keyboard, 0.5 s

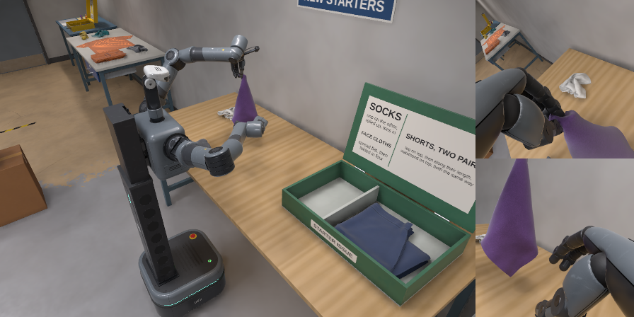R 33 832 1479, -22 81 55, 52 -38 77, 57, tips 16 10 124, 27 83 125, 6 83 124, -16 84 121. L -19 631 1727, 8 100 3, 29 1 -96, 0, tips 14 -42 122, 24 -57 125, 6 -58 125, -13 -51 121. Base. Camera 1076, -3 56 83, 100 6 0

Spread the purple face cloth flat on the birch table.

R> a4 f3 w2 i7 q1 j2 z4 thumb 1 -2 0 index 0 1 0 middle 0 2 0 ring 0 2 0 L> d2 f6 w4 k5 q16
